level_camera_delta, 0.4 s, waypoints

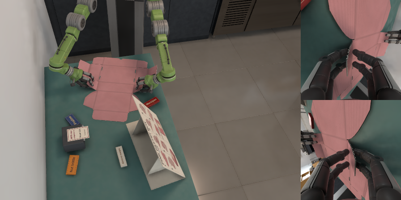R -322 1396 1168, 70 71 6, -71 70 4, 7, tips 19 -11 147, 18 12 146, -18 12 147, -18 -12 146. L -13 1394 1144, -68 71 18, -71 -70 7, 7, tips 18 11 147, 18 -12 147, -18 -12 147, -18 12 147. Base. Camera 1428, 3 80 60, 100 -4 0

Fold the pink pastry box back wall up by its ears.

R499501500500500499493t500506500i500500500m500501500r500507500 L501501500500500502493t500493500i500500500m500506500r500493500 B500500500
